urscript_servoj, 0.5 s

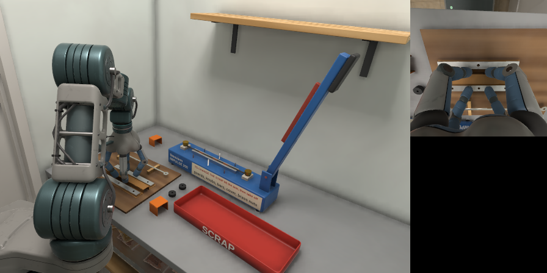R joints 63 -102 22 105 0 53 -8, 433 95 43, 0 0 -100, 68 73 0, 46, tips 0 -32 158, 32 0 158, 0 33 157, -32 0 157. Torso joints 588. Base. Camera -69 -572 587, 74 51 -44, 60 -80 6
servoj([1.1004, -1.7828, 0.3901, 1.8275, -0.0026, 0.9222, -0.1339])
rq_move(182)
set_thumb([0.000, -0.032, 0.158])
set_index([0.032, 0.000, 0.158])
set_middle([0.000, 0.033, 0.157])
set_ring([-0.032, 0.000, 0.157])
set_torso([0.588])
set_base([0.000, 0.000, 0.0000])

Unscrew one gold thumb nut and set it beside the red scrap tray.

servoj([1.1522, -1.6532, 0.3593, 1.7448, -0.0043, 1.0369, 0.2542])
rq_move(181)
set_index([0.033, 0.000, 0.158])
set_middle([0.000, 0.033, 0.158])
